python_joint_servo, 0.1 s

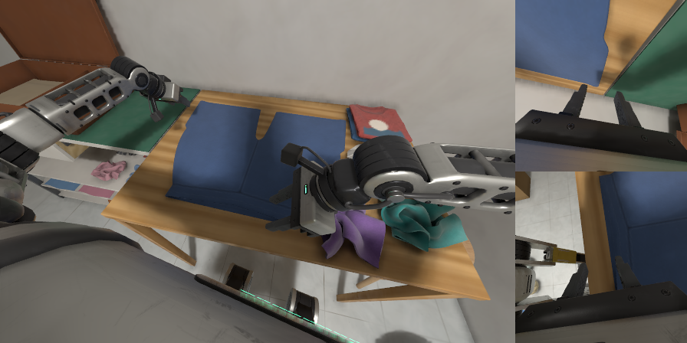R joints 83 31 -95 130 -99 52 -1, 265 45 96, -10 57 -82, 98 18 0, 50. L joints 37 68 -34 86 57 -55 23, 563 493 87, 66 12 -74, -17 99 0, 50. Torso joints 321. Base. Head 20 52. Camera 111 26 427, 58 21 -79, 34 -94 0
right.servo_j([1.455, 0.549, -1.651, 2.275, -1.731, 0.915, -0.020])
right.gripper.move(0.050)
left.servo_j([0.652, 1.179, -0.588, 1.502, 0.992, -0.954, 0.393])
left.gripper.move(0.050)
torso.move(0.321)
base.move(0.000, 0.000, 0.000)
head.move(0.349, 0.908)

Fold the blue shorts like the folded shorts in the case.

right.servo_j([1.452, 0.586, -1.653, 2.300, -1.748, 0.915, 0.008])
left.servo_j([0.706, 1.108, -0.606, 1.474, 0.960, -0.988, 0.370])
base.move(0.000, 0.000, 0.027)
head.move(0.347, 0.909)
